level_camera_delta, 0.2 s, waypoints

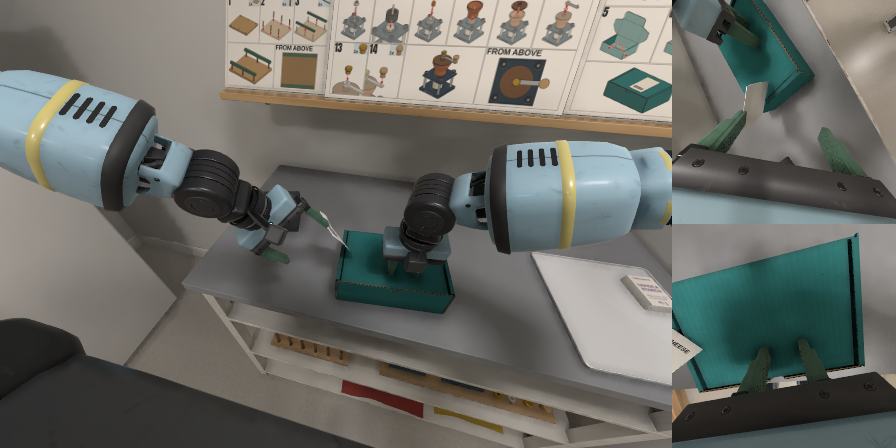R 145 424 303, 2 99 15, 99 0 -13, 40. L -67 355 326, 51 82 27, -73 57 -38, 100. Base. Head 14 44. Camera 515, 0 69 72, 100 0 0

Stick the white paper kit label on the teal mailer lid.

R500505499499500500500 L500500500 B500500500 E499500
